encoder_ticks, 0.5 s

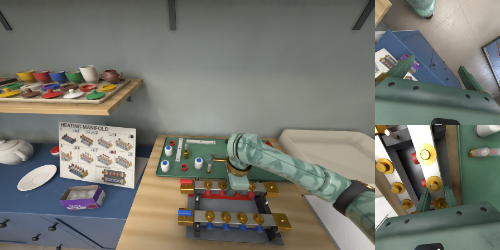R joints 51 43 -54 127 118 -140 -138, 364 -186 975, 2 1 -100, 99 -16 2, 32. L joints 88 120 -68 137 -118 121 -173, 205 463 1123, 0 1 -100, -50 87 0, 110. Torso joints 377. Base. Head -6 36. Camera 140 -9 1430, 81 -9 -58, -11 -99 0
2625,2537,1433,3495,3393,459,478,32,3046,3408,1274,3604,706,3422,85,110,377,0,0,2048,1975,2455

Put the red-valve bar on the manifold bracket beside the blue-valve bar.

2589,2530,1446,3489,3355,469,454,25,3046,3410,1273,3604,706,3421,85,110,377,0,0,2048,1975,2455
